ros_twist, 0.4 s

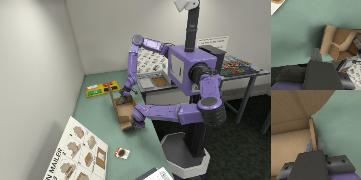R 543 -153 827, 54 8 -84, 14 -99 0, 15. L 466 205 871, 7 -44 -89, 13 -88 45, 0. Base. Camera 554 898 1555, -12 -85 -51, -98 18 -7

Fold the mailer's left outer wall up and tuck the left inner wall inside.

right_twist: {linear: {x: 0.000, y: 0.000, z: 0.000}, angular: {x: 0.00, y: 0.00, z: 0.00}}
right_gripper: {position: 0.015}
left_twist: {linear: {x: 0.022, y: -0.156, z: 0.077}, angular: {x: 0.49, y: 0.08, z: 0.00}}
left_gripper: {position: 0.000}
cmd_vel: {linear: {x: 0.000, y: 0.000}, angular: {z: 0.000}}
